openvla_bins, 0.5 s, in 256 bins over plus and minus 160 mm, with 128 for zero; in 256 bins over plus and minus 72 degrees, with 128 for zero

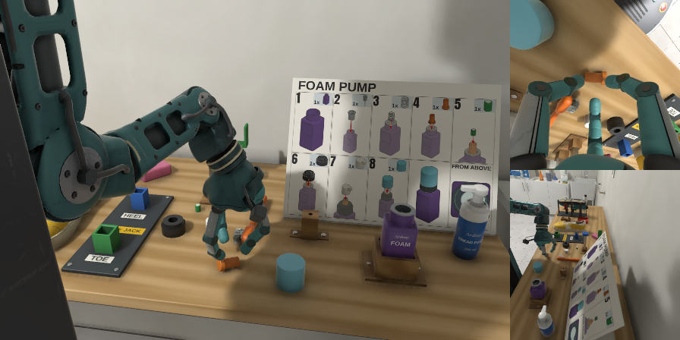R -44 129 727, -9 89 45, -99 -11 3, 35, tips 0 -26 153, 22 13 153, -22 13 152. Base. Camera 482, -1 -90 -44

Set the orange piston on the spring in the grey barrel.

136 126 131 127 91 111 61 128 128 128 128 128 128 128 128 128 128 128 128
